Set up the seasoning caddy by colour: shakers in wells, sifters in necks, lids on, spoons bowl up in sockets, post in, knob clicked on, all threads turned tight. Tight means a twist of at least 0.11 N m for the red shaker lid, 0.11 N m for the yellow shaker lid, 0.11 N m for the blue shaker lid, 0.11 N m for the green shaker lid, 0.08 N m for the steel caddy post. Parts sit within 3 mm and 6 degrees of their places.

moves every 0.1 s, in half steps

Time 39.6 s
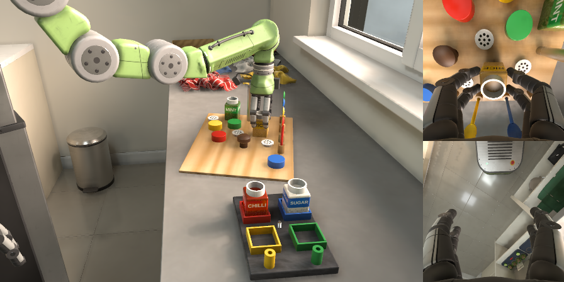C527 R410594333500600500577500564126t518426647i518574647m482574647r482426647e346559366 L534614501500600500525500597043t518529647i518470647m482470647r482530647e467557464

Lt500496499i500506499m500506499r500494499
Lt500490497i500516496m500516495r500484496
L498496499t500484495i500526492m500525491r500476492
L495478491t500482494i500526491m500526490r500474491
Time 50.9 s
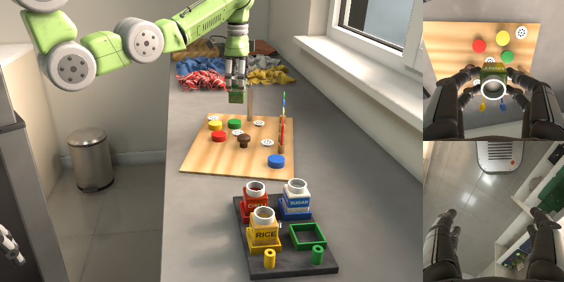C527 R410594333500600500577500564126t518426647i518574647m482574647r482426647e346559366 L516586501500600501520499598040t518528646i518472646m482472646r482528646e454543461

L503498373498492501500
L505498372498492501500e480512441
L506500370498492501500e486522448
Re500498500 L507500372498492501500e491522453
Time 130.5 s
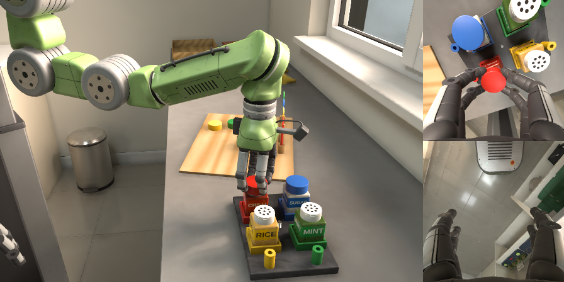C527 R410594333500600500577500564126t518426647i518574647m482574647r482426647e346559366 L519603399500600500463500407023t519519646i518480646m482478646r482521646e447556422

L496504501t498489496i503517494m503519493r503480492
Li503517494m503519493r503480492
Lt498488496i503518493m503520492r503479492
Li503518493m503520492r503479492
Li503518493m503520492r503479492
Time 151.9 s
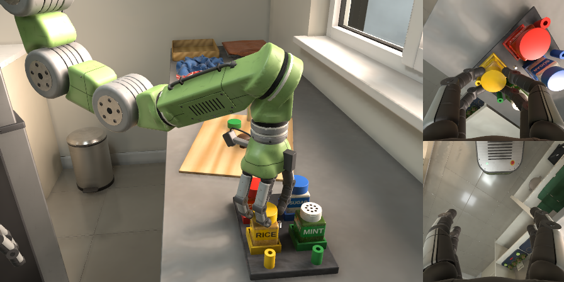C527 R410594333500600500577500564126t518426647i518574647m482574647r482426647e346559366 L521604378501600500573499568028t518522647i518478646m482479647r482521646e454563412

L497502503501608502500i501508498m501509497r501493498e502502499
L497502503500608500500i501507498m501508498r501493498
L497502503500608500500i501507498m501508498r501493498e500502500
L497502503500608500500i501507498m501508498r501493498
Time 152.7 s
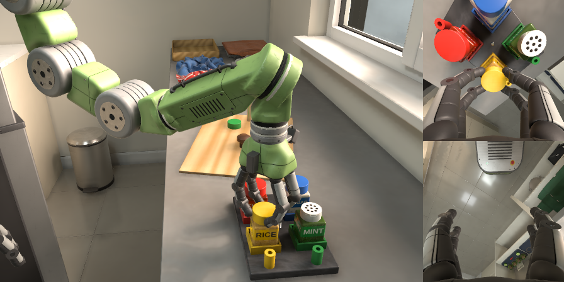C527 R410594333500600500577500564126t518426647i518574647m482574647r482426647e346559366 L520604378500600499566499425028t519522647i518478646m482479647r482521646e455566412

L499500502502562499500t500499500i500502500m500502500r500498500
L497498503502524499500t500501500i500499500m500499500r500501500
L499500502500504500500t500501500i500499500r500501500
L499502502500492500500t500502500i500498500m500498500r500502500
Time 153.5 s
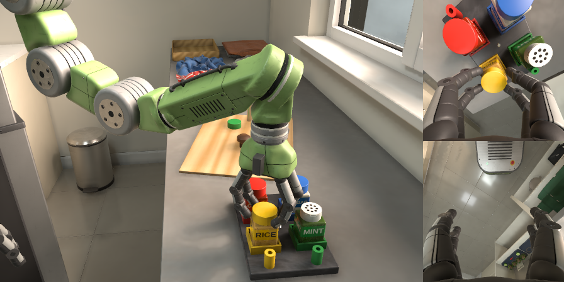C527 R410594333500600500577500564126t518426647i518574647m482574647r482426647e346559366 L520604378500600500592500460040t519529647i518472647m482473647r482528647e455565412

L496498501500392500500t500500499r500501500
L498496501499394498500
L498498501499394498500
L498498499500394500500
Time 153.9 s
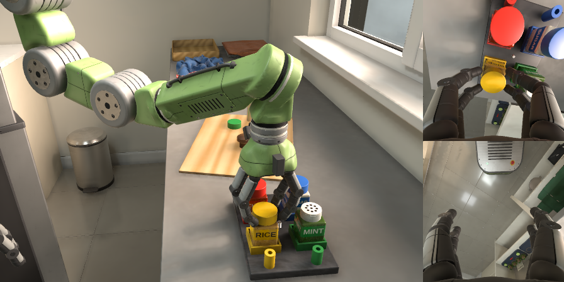C527 R410594333500600500577500564126t518426647i518574647m482574647r482426647e346559366 L520604378500600500593500537039t519528646i518473647m482472647r482528647e454561412

L496498499500394500500
L498498501500392500500
L498498501500392500500
L498498501500394500500
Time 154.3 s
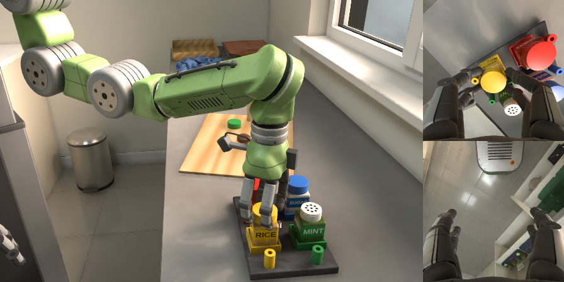C527 R410594333500600500577500564126t518426647i518574647m482574647r482426647e346559366 L520604378500600500537500593039t519528646i518473647m482472647r482528647e453556413

L498498501500394500500
L498498501500394500500
L496498501500394500500
L497498503499394498500
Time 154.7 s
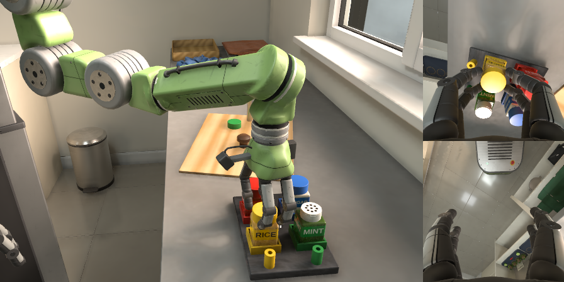C527 R410594333500600500577500564126t518426647i518574647m482574647r482426647e346559366 L520604378500600500459499591039t519528646i518473647m482472647r482528647e453551413

L498498501499394498500
L498498501500394500500
L498496501500394500500
L498498501500392500500e500492500
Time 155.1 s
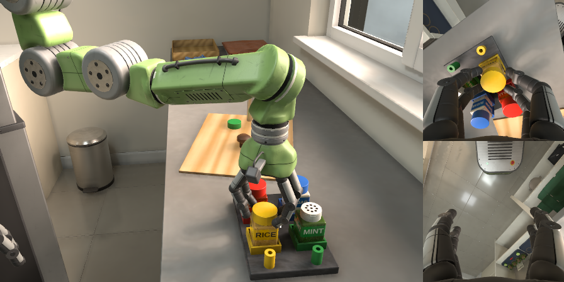C527 R410594333500600500577500564126t518426647i518574647m482574647r482426647e346559366 L520604378500600500406499535039t519528646i518473647m482472647r482528647e452547413

L498498501500394500500
L498498501500394500500e500500500
L496498501499394498500e500506500
L496500501500394500500e498504501
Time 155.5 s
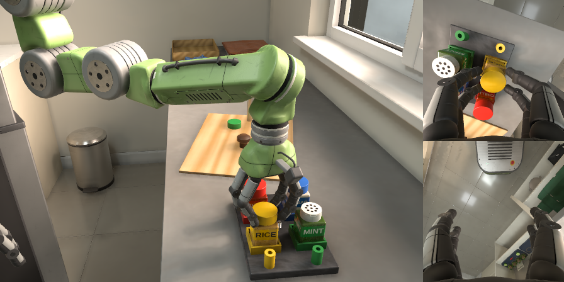C527 R410594333500600500577500564126t518426647i518574647m482574647r482426647e346559366 L520604378500600500410500457039t519528646i518473647m482472647r482528647e452547413

L498496501500392500500e502500499
L498498501500392500500t500498500i500503500m500504500r500497500e502500499
L498498501500394500500t500495500i500505500m500506500r500494500
L498498501500400500500i500505500e500498500
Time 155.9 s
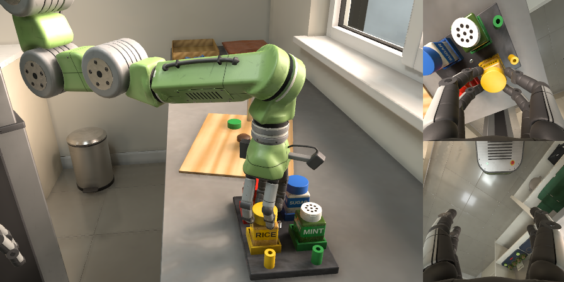C527 R410594333500600500577500564126t518426647i518574647m482574647r482426647e346559366 L520604378499600499467499405033t519525646i518476647m482476647r482525647e452546413

L498498501502438499500t500495500i500505500m500506500r500494500
L496500501502478499500t500496500i500505500m500506500r500498500
Lt499500500i500501500m500502500
Lt500497499i500506498m500506498r500493498
Lt500495498i500508497m500508497r500490497
Lr500491497
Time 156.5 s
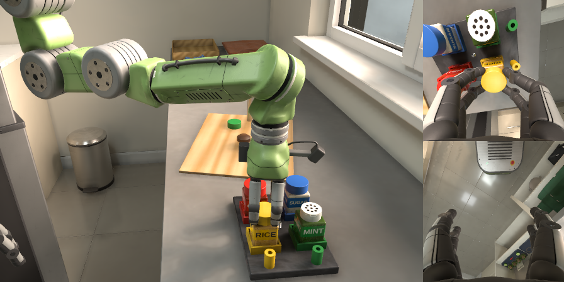C527 R410594333500600500577500564126t518426647i518574647m482574647r482426647e346559366 L520604378500600500485500401028t519522646i518478646m482479647r482522647e452546413

L498498501500508500500
L498498501500544500500
L498498501498584499500
L496498501498604501500
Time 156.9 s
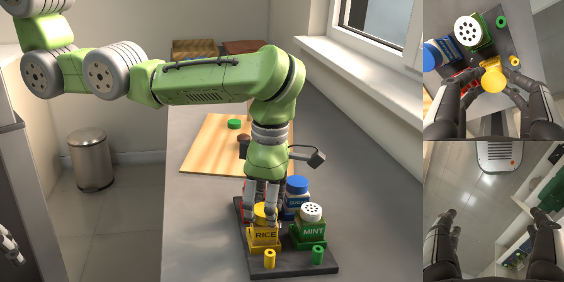C527 R410594333500600500577500564126t518426647i518574647m482574647r482426647e346559366 L520604378500600500454500411027t519522646i518478646m482479647r482522647e452548413

L496498501500608500500
L498498501500608500500
L498498501500608500500
L498498501500608500500
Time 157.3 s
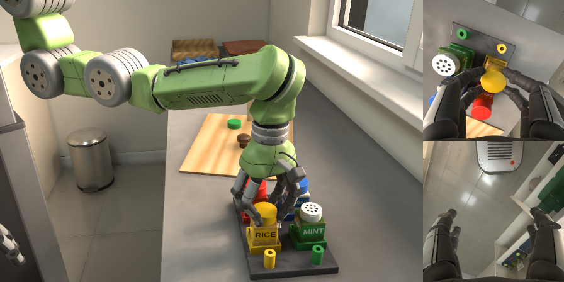C527 R411594333500600500577500564126t518426647i518574647m482574647r482426647e346559366 L520604378499600500404499471027t519522646i518478646m482479647r482522646e452551413

L496498501500608500500
L496498501500608500500
L498498501500608500500
L498498501500608500500
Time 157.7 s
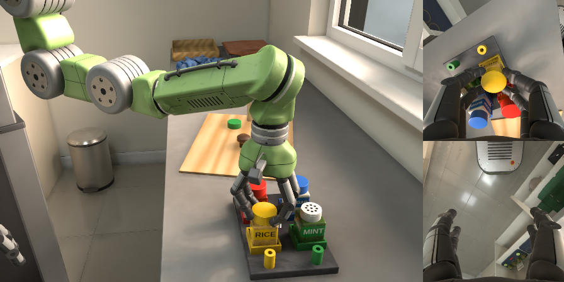C527 R410594333500600500577500564126t518426647i518574647m482574647r482426647e346559366 L520604378500600500413500549027t519522646i518478646m482479647r482522646e453554413

L496498501500606500500
L496498501500606500500
L498498501500608500500
L498498501500608500500
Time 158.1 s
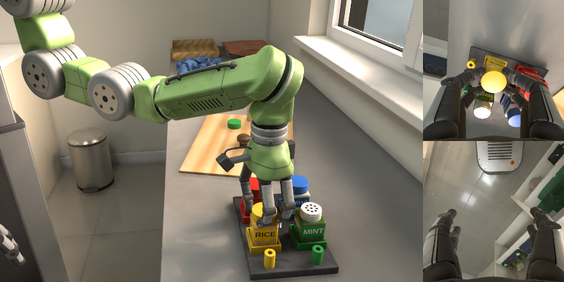C527 R410594333500600500577500564126t518426647i518574647m482574647r482426647e346559366 L520604378500600500476500597027t519522646i518478646m482479647r482522646e453558413

L496498501500606500500
L496498501500608500500
L498498501500608500500
L498498501500608500500
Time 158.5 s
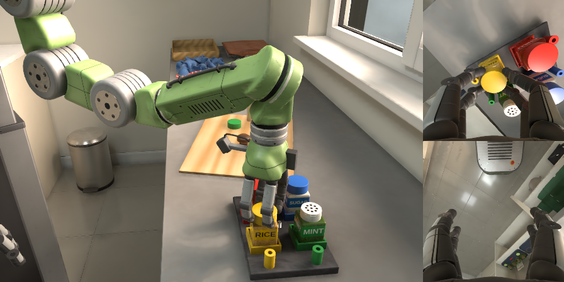C527 R410594333500600500577500564126t518426647i518574647m482574647r482426647e346559366 L520605378500600500553500585027t519522646i518478646m482479647r482522646e454561412

L498498501500608500500
L499498502502608499500
L498498501502604499500
L496498501500584500500e502502499
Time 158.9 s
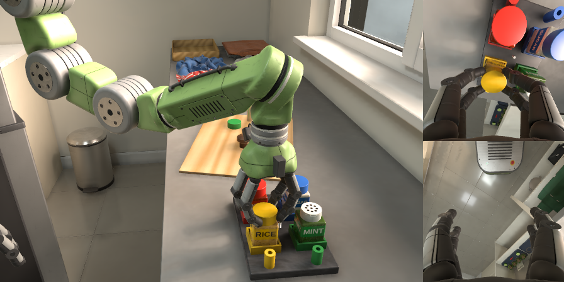C527 R410594333500600500577500564126t518426647i518574647m482574647r482426647e346559366 L520605378500600500598500521027t519522646i518478646m482479647r482522646e455564412

L496498501500564500500
L499498502500556500500
L499498502500554500500e502500499
L498498501500552500500
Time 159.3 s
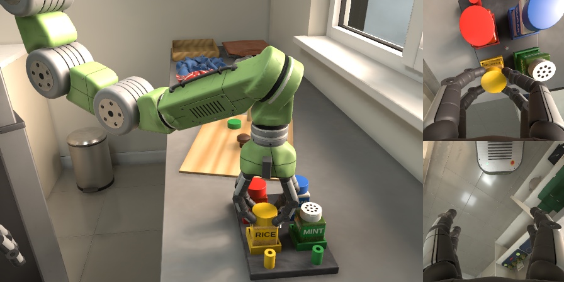C527 R410594333500600500577500564126t518426647i518574647m482574647r482426647e346559366 L520605378500600500597500477026t519521646i518478646m482480646r482522646e455564412

L498498501499554498500
L499498502499554498500
L499498502500552500500
L498498501500494500500
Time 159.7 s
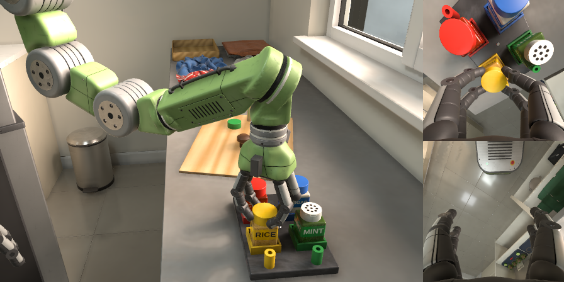C527 R410594333500600500577500564126t518426647i518574647m482574647r482426647e346559366 L520605378500600500582500443026t521520646i518478646m482482646r482521646e455566412

Lt497499500i500509498
Li501507498
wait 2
Lt499497499i501505499m501504499r501495499
L498496501t500499500i500502500m500502500r500498500
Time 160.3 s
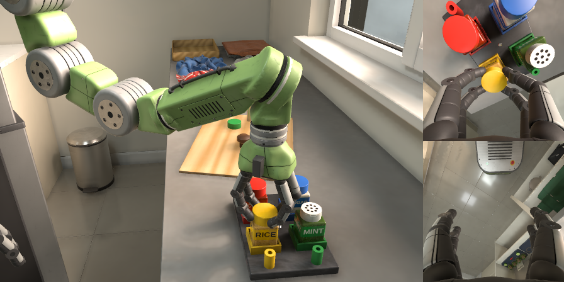C527 R410594333500600500577500564126t518426647i518574647m482574647r482426647e346559366 L520605378500600500588500453027t520522646i518479646m482480646r482521646e455565412

Lt500501500i500499500m500499500r500501500
hold
L499490502t499501500m500499500
Re502502499 L499482502t499502500i500499500m500499500r500501500e502482499
L498468501t500504500i500496500m500496500r500504500
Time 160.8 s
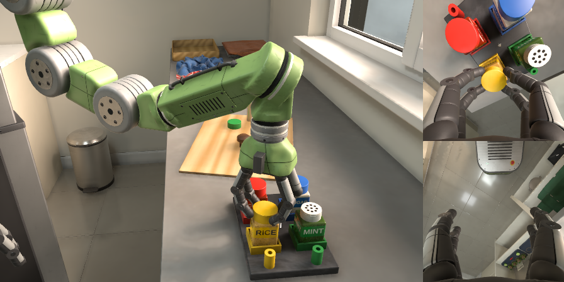C527 R411594333500600500577500564126t518426647i518574647m482574647r482426647e346559366 L520602378500600500588500453032t519524646i518476647m482478647r482523647e455563412

L497458503t500503500i500497500m500495500r500503500
L494466524500492500500t499507500i500493500m500490500r500508500
L495478551500484500500t499505500m500493500r500506500
L495488582500470500500i500496500
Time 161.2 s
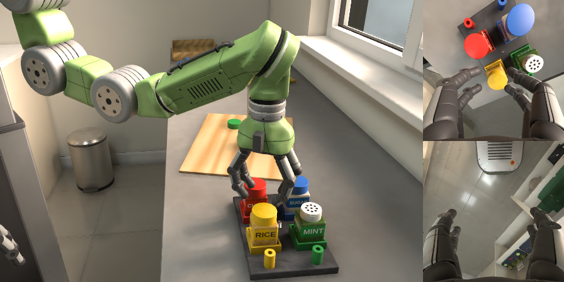C527 R410594333500600500577500564126t518426647i518574647m482574647r482426647e346560366 L520596385501600500592499460045t519531646i518470647m482470647r482530647e454559414

L494492609501458502500
L493494626501446502500
L492496631500438500500
L492498631502434499500
